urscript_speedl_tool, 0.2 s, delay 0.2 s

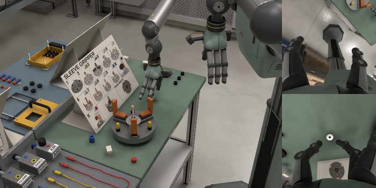R 61 1056 1488, 4 100 -4, -52 -1 -85, 37, tips 0 -28 145, 23 102 129, 0 26 146, -23 100 131. L 233 679 1090, 0 100 0, -14 0 99, 126, tips 0 76 145, 23 -74 147, 0 -74 147, -23 -74 147. Base. Camera 1119, 0 59 81, 100 1 0

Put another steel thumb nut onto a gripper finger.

speedl(in_tool([-0.002, 0.003, 0.018, 0.00, 0.00, 0.00]), a=5) # right
rq_move(180) # right
set_thumb([0.000, 0.000, 0.000]) # right
set_index([0.000, 0.000, 0.000]) # right
set_middle([0.000, 0.000, 0.000]) # right
set_ring([0.000, 0.000, 0.000]) # right
speedl(in_tool([0.000, 0.000, 0.000, 0.00, 0.00, 0.00]), a=5) # left
rq_move(0) # left
set_thumb([0.000, 0.000, 0.000]) # left
set_index([0.000, 0.000, 0.000]) # left
set_middle([0.000, 0.000, 0.000]) # left
set_ring([0.000, 0.000, 0.000]) # left
set_base([0.000, 0.000, 0.00])
